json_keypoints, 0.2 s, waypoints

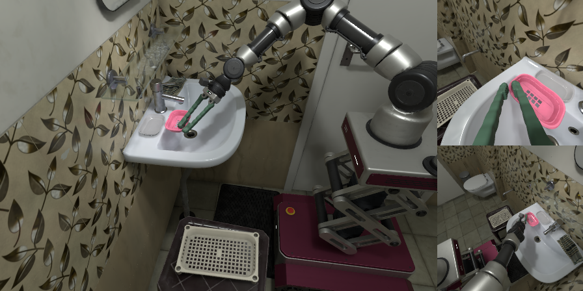R 740 45 900, 60 52 -61, 76 -60 24, 8. Camera 522 764 1501, 10 -73 -68, -99 -13 0
{"arm": {"points": [668.7, -17.3, 973.3, 729.9, 52.9, 896.3, 751.1, 36.3, 903.0]}}

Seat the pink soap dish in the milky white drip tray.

{"arm": {"points": [706.5, -23.6, 970.6, 770.6, 44.2, 894.6, 785.9, 32.3, 899.4]}}
